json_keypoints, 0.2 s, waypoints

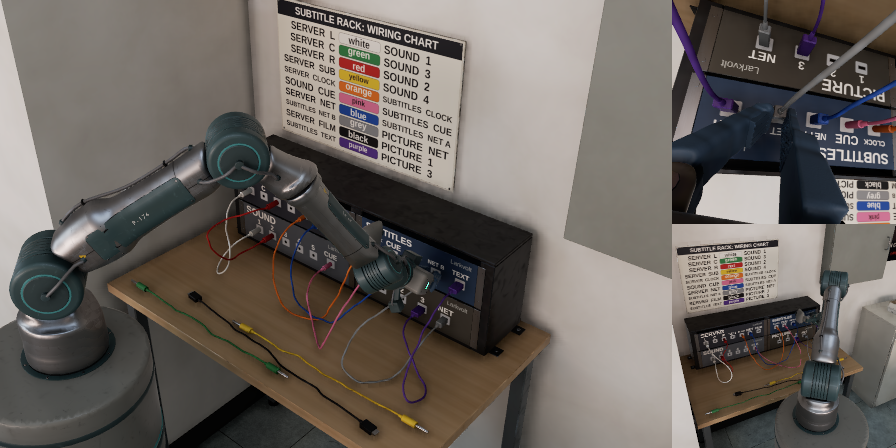R 603 -502 180, 84 -9 -54, 19 97 13, 15. Base. Camera -738 -980 1170, 76 40 -52, 46 -89 -1
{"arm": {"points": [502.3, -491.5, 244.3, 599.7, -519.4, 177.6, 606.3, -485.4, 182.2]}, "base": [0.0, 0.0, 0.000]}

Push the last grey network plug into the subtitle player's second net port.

{"arm": {"points": [508.4, -491.8, 244.6, 606.5, -516.4, 178.5, 611.8, -489.2, 182.1]}}
